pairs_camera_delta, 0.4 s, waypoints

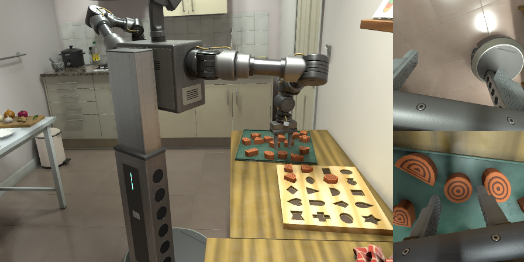R 395 72 1509, 5 94 33, -99 9 -8, 51. L -334 -344 2020, 5 94 33, 76 18 -62, 110. Base. Camera 1433, -5 -94 -34

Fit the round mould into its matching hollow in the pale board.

R: position x=+2 y=+26 z=+9 rotation rx=+0.2 ry=+0.0 rz=+0.0 | L: position x=+0 y=+0 z=+0 | base forward=+0 left=+0 turn_left=+0.0
